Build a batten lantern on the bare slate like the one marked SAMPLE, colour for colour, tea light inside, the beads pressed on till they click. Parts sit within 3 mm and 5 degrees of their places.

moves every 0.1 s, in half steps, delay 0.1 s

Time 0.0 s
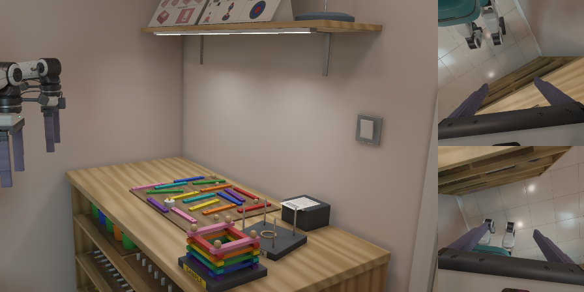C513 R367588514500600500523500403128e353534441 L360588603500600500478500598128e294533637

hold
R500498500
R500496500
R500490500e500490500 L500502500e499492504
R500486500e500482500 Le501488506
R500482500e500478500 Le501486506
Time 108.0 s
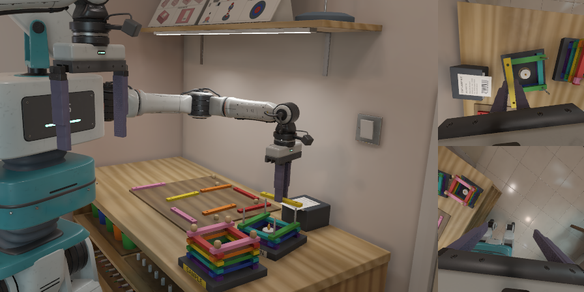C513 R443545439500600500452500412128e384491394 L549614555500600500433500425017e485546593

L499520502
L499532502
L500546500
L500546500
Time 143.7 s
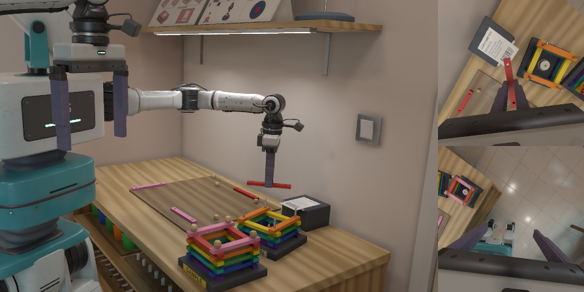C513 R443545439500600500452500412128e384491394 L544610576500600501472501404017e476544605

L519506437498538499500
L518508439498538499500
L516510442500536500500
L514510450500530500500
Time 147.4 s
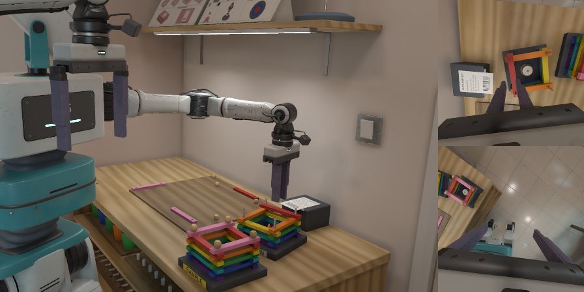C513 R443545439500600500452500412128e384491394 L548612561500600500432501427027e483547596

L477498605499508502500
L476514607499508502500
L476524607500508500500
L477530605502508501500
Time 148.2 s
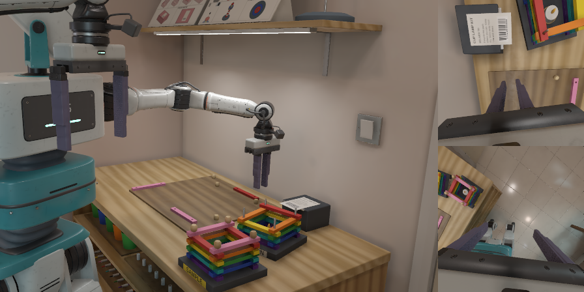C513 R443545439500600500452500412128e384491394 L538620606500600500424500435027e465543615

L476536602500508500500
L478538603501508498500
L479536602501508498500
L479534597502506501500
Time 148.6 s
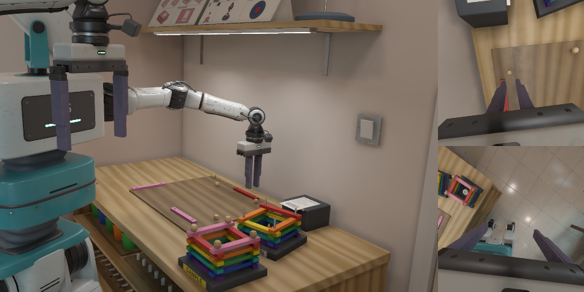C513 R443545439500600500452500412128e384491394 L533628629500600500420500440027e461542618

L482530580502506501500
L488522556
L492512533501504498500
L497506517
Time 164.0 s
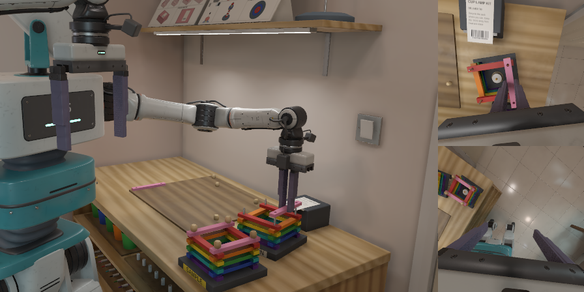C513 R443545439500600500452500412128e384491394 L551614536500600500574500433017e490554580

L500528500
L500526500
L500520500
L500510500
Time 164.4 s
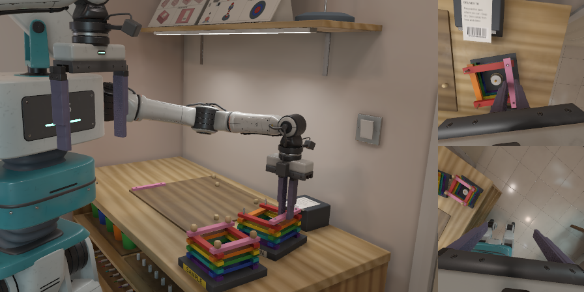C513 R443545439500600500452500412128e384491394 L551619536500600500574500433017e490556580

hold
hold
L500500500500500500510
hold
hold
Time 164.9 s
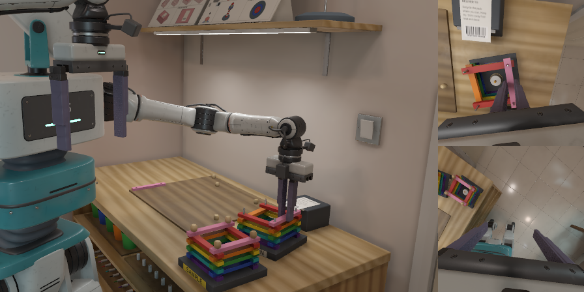C513 R443545439500600500452500412128e384491394 L551620536500600500574500433017e490557580

hold
L500496500
L500484500
L495468504
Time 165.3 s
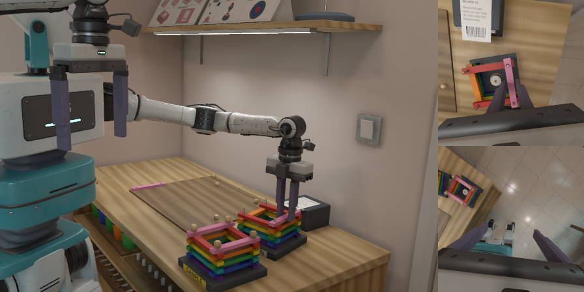C513 R443545439500600500452500412128e384491394 L551619536500600500574500433027e490557580

L476460525
L454460549498502503500
L438470568495504504500
L428484578495504504500
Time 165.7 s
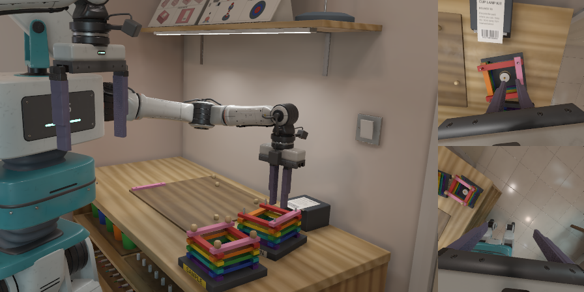C513 R443545439500600500452500412128e384491394 L542611545499600498573500432027e484553593

L423496582496504507500
L423502582495504509500
L423506582494506506500
L422510584494506506500
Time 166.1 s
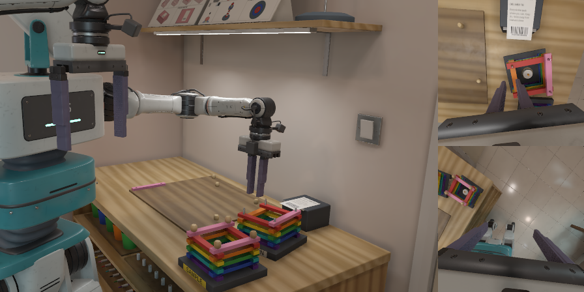C513 R443545439500600500452500412128e384491394 L526611563496600495571499430027e469546612

L423512582496504507500
L424514580496504507500
L424516580496504507500e418444540
L423516582496506507500e419450531
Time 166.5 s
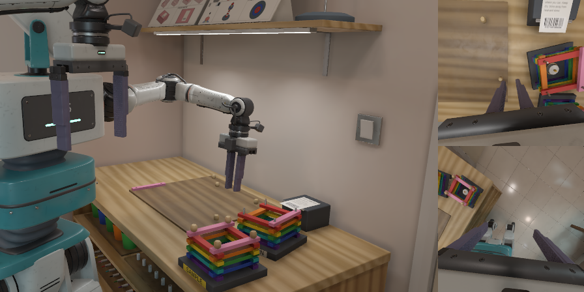C513 R443545439500600500452500412128e384491394 L511613579492599492569500427027e455537621

L424516580494506506500
L424518580496504507500
L426518581496504507500
L426518581496504507500e436470506
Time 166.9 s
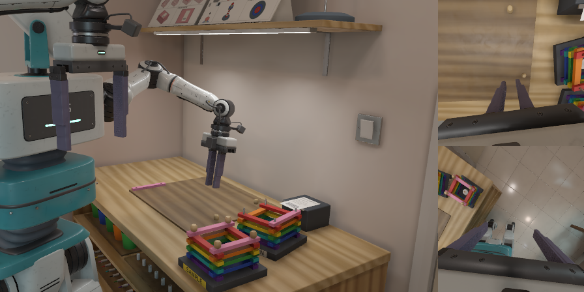C513 R443545439500600500452500412128e384491394 L494617596488599489566500425027e438526627

L426518581497504505500e437478504
L424518580497506505500
L424518580497506505500
L426520581496504507500
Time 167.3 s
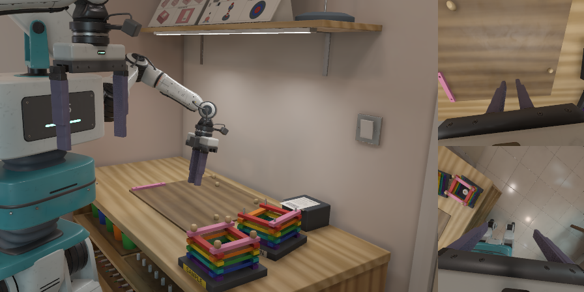C513 R443545439500600500452500412128e384491394 L476622616483598486563500422027e422519627

L426520581496504507500e462500501
L426520581497506505500e460506501
L424520580497506505500
L424520580497506505500
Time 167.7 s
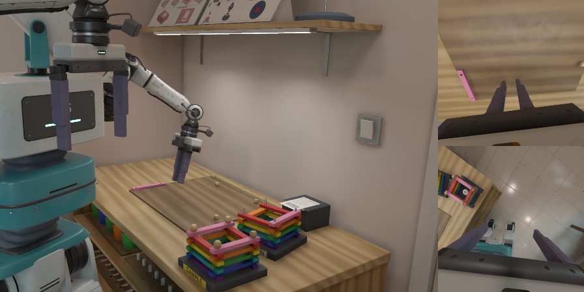C513 R443545439500600500452500412128e384491394 L461625632479596484561500421027e415519627

L426520581497504505500
L426520581499504506500e486518503
L429518576499506506500e485526505
L435518570497506505500
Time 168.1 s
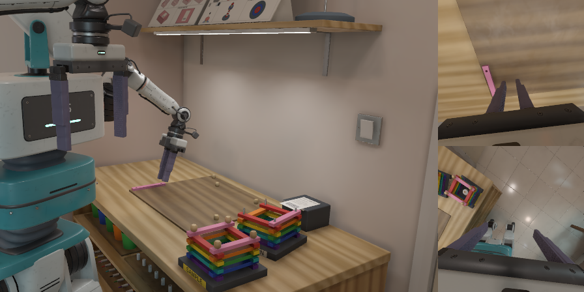C513 R443545439500600500452500412128e384491394 L443630651474595482558500418027e410523628

L449514554
L469510537501502503500
L483504520501502503500
L493502508
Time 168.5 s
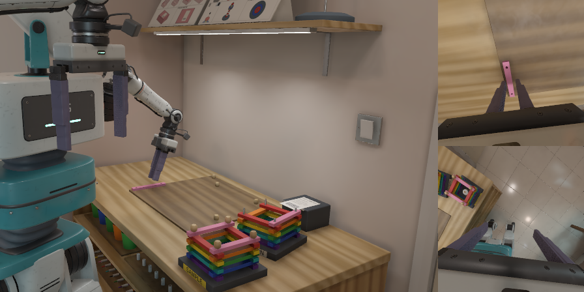C513 R443545439500600500452500412128e384491394 L435633660472594481556500417027e410527629

hold
L500500500
hold
hold
L500514500
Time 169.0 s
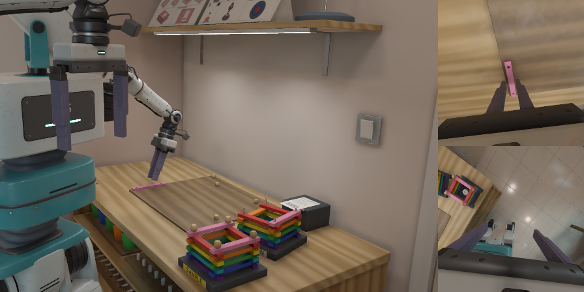C513 R443545439500600500452500412128e384491394 L435633660472594481556500417027e410527629

L500528500502498501500
L500530500
L500524500
L500516500
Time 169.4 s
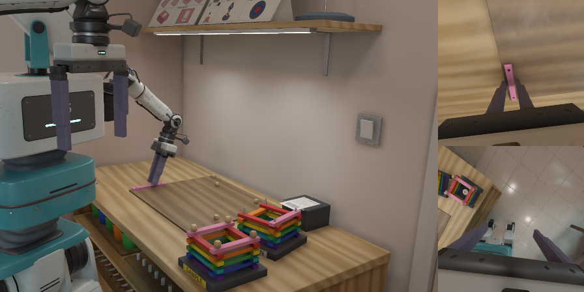C513 R443545439500600500452500412128e384491394 L435638660471594481557501418027e412529629

L500510500
hold
L500502500
L500500500500500500473
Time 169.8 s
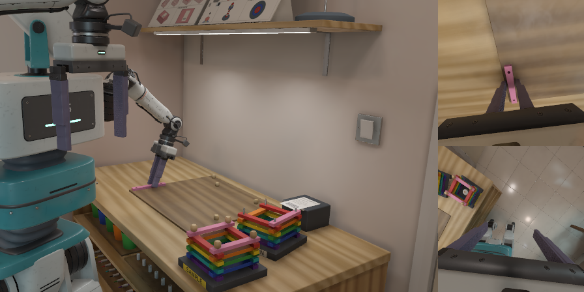C513 R443545439500600500452500412128e384491394 L435640660471594481557501418027e413531630

hold
hold
L500500500
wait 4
L501484498
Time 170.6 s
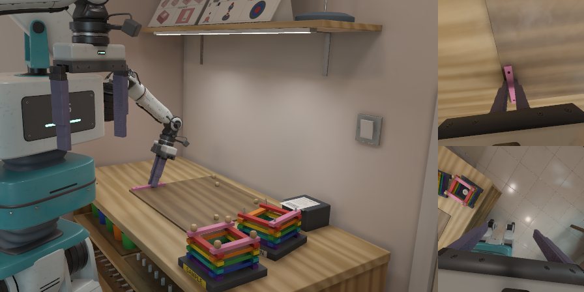C513 R443545439500600500452500412128e384491394 L435640660471594481557501418017e413531630

L507468492
L525454473500498500500
L546448451e497466493
L560448435499496502500
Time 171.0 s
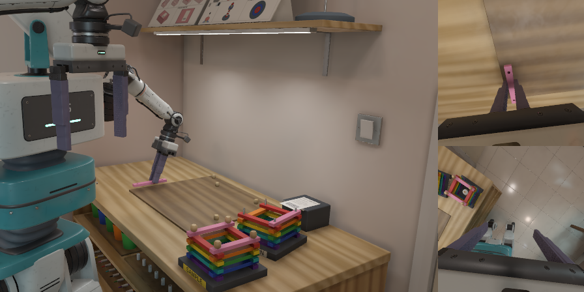C513 R442545439500600500452500412128e384491394 L437634658472594481557501418017e412526629

L566456428497494501500
L571462424498494499500
L574466423498494499500e520488498
L572470422498494499500e523496500
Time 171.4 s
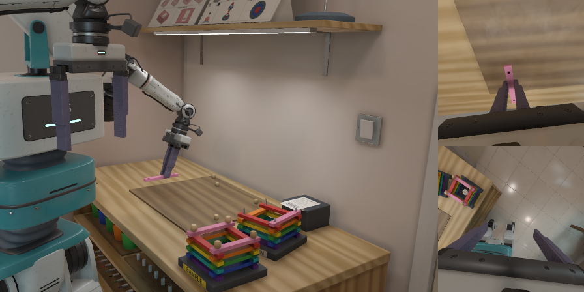C513 R443545439500600500452500412128e384491394 L453623641472594481560501420017e415519627

L572472422498494499500e531496500
L574472423500494500500e537502501
L572474422499494502500
L572476422498494499500
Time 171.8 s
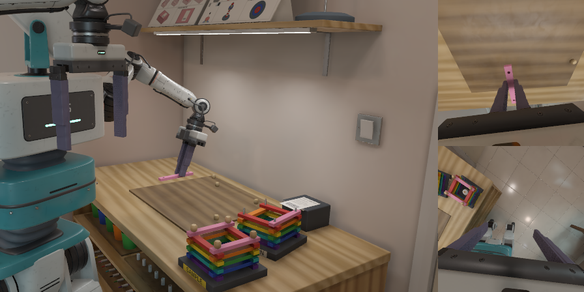C513 R443545439500600500452500412128e384491394 L467617626473594480563501422017e420518627

L572478422498494499500
L575478421498494499500
L575482421e557534499
L575484421500496500500
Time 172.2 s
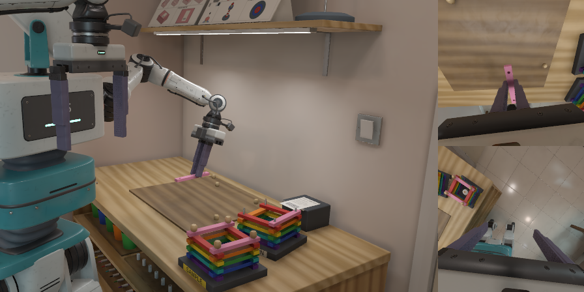C513 R442545439500600500452500412128e384491394 L483612609474594478566501425017e431521627

L577486422500494500500
L575492421500494500500
L576494420498494499500
L575498421498494499500
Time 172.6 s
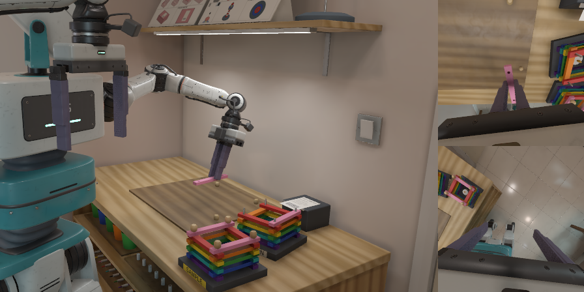C513 R443545439500600500452500412128e384491394 L500609591474594477569501428017e446530625

L575500421501494498500
L576504420501494498500
L576506420499494497500
L571508424498494499500
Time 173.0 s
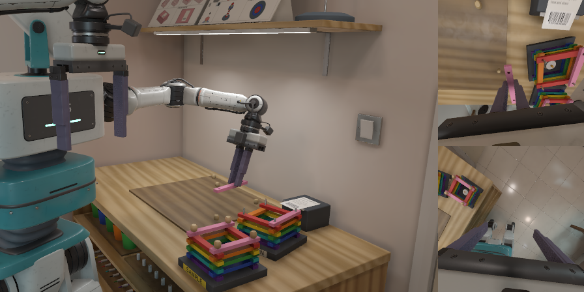C513 R443545439500600500452500412128e384491394 L516609574475594476572501431017e463543617

L565508430
L550510448501498498500
L532510466501498498500
L516506484
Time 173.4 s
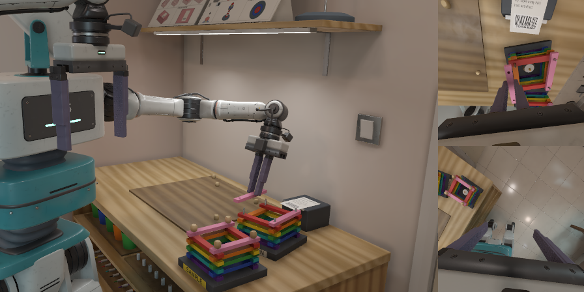C513 R443545439500600500452500412128e384491394 L530611559476594475574501433017e476552604

L509502493
hold
hold
hold
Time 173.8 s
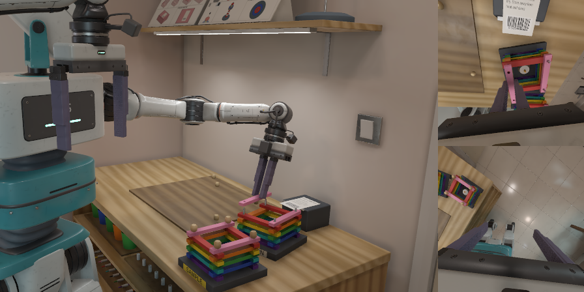C513 R443545439500600500452500412128e384491394 L533612557477594475575501433017e478553601

hold
L499508502500498500500
L497518501
L498526499
L500528500
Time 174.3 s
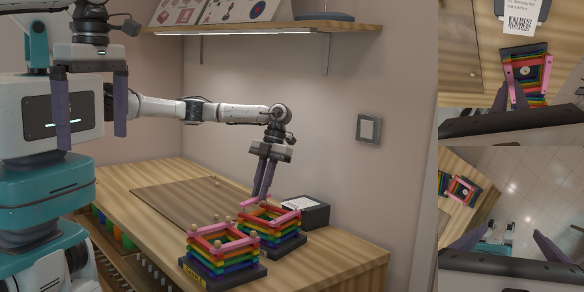C513 R443545439500600500452500412128e384491394 L532614557477594474575500434017e478554601

L500526500
L500520500e499496502
L500510500501500498500e498494503
hold
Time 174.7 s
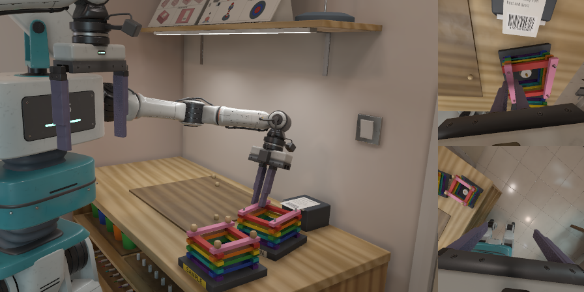C513 R443545439500600500452500412128e384491394 L532619557477594474575500434017e478554601

hold
hold
L500502500500500500510
hold
hold
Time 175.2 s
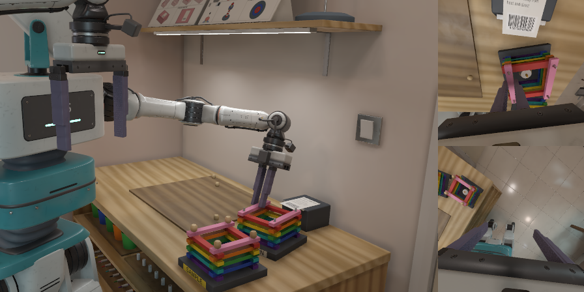C513 R443545439500600500452500412128e384491394 L532619557477594474575500434017e478554602

hold
L500490500
L499474502
L489462510504498498500
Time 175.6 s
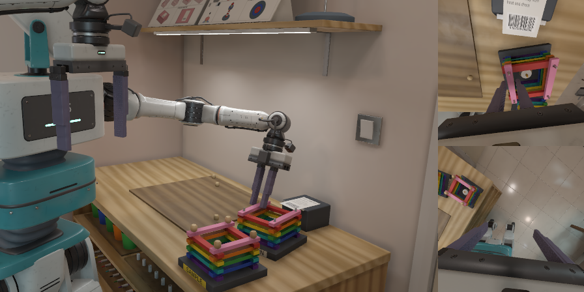C513 R443545439500600500452500412128e384491394 L532618557477594474575500434027e478554602

L469458525508496495500
L447474543511494490500
L430508554514490488500
L424540557517490487500
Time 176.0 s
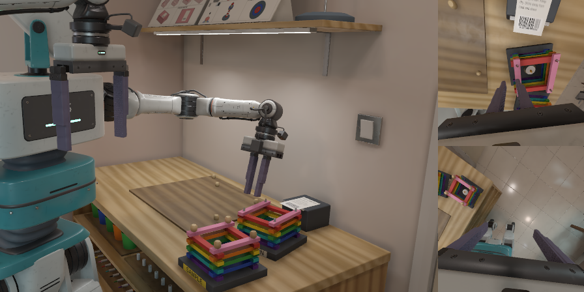C513 R443545439500600500452500412128e384491394 L526611562482596479577500436027e471548610

L426560554517490487500
L430566551516490489500
L435568547516490489500
L446558540515490490500
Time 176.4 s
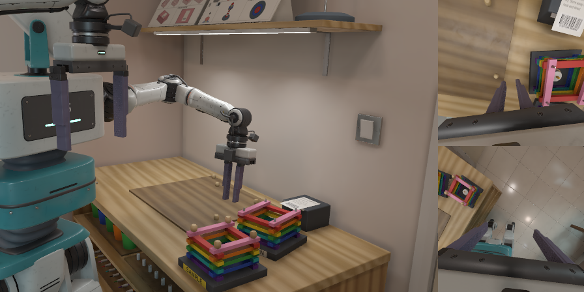C513 R443545439500600500452500412128e384491394 L510622574494599491582500442027e455536622

L463542527511494493500
L479524515507498497500
L490512508503498499500
L497506505
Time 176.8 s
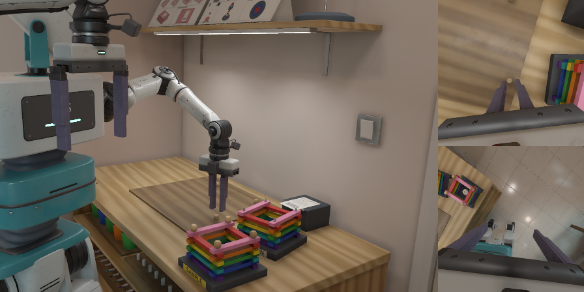C513 R443545439500600500452500412128e384491394 L501632581500600500585500447027e450530623

L499502502
hold
hold
L501514498502502501500
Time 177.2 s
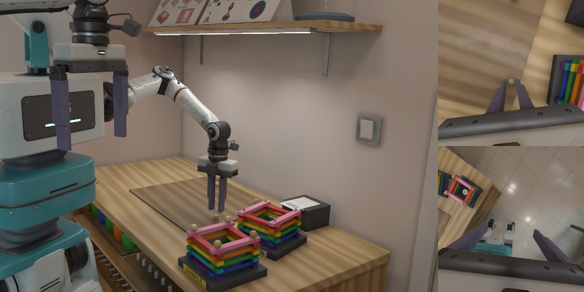C513 R443545439500600500452500412128e384491394 L501633581500600500585500447027e449530623

L501530498
L501534498
L500526500
L500516500
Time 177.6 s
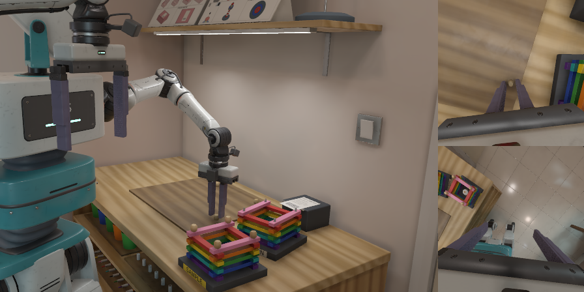C513 R443545439500600500452500412128e384491394 L501638581499600501584501446027e452532623

L500510500
hold
L500502500
L500500500500500500473
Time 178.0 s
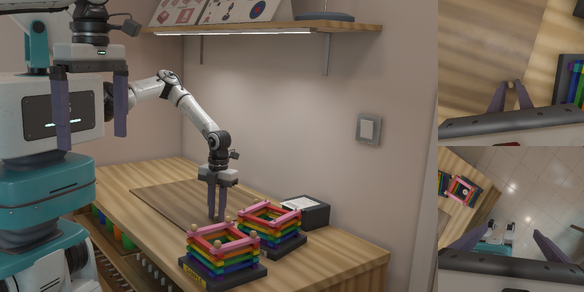C513 R443545439500600500452500412128e384491394 L501640581500600501584501446027e453533622

hold
hold
hold
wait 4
L500484500
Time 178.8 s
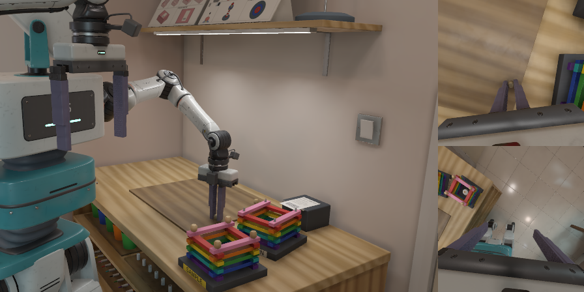C513 R443545439500600500452500412128e384491394 L501640581500600501584501446017e453533622

L500464500
L504434493500498500500e479486508
L506410485e480490507
L512400477500496500500e485492505
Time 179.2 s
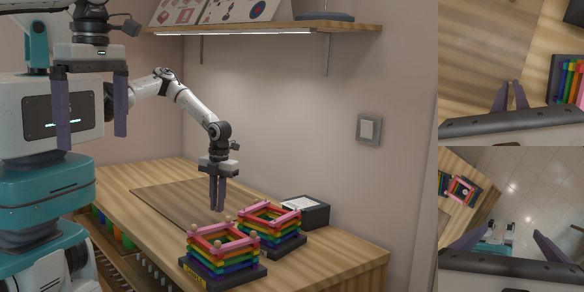C513 R443545439500600500452500412128e384491394 L501630580500600501585500447017e450531623

L516402465500494500500e503506499
L527418446
L538440425499496502500
L544470410501494503500
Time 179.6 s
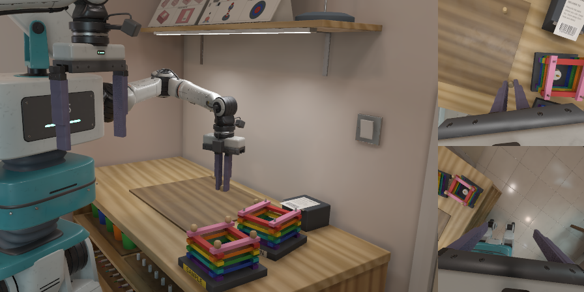C513 R442545439500600500452500412128e384491394 L507609568500600500587500450017e455536621

L548492403500494500500
L547506405501494498500
L542510413e571552433
L532510435498496499500
